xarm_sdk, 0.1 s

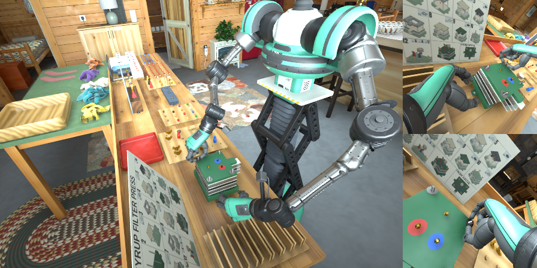R 478 25 92, 0 1 -100, 100 9 0, 10, tips 16 29 107, 18 63 108, 6 45 63, -10 43 56, -22 41 51. L 449 246 87, -35 -76 -56, -94 30 17, 45, tips 15 -17 124, 24 -77 125, 7 -77 125, -10 -40 66, -21 -40 59. Base. Camera 735 661 719, -33 -74 -58, -90 44 -5
right.set_servo_cartesian([478.2, 24.9, 91.7, -179.9, -0.7, 95.0])
right.set_gripper_position(85)
right.move_thumb(16.4, 29.2, 107.1)
right.move_index(17.8, 63.0, 108.3)
right.move_middle(6.4, 44.7, 63.3)
right.move_ring(-10.2, 43.0, 56.0)
right.move_little(-21.8, 41.4, 50.9)
left.set_servo_cartesian([448.8, 245.9, 87.0, 162.6, -54.3, -93.5])
left.set_gripper_position(396)
left.move_thumb(14.8, -16.9, 124.4)
left.move_index(23.8, -76.7, 125.3)
left.move_middle(6.6, -76.5, 125.4)
left.move_ring(-10.0, -40.4, 66.2)
left.move_little(-21.3, -39.6, 59.4)
base.move(0.0, 0.0, 0.0)

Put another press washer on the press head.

right.set_servo_cartesian([478.3, 24.9, 91.9, -179.9, -0.7, 95.0])
right.set_gripper_position(56)
right.move_thumb(16.5, 30.3, 105.9)
right.move_index(18.3, 59.5, 106.8)
right.move_middle(6.4, 44.2, 65.4)
right.move_ring(-10.3, 42.1, 58.4)
right.move_little(-20.8, 40.9, 53.4)
left.set_servo_cartesian([448.8, 246.0, 87.0, 162.6, -54.3, -93.5])
left.set_gripper_position(399)
left.move_thumb(15.0, -17.0, 124.5)
left.move_middle(6.7, -76.5, 125.4)
left.move_ring(-10.1, -40.5, 66.4)
left.move_little(-21.7, -39.6, 58.8)
base.move(0.0, -0.2, 0.0)
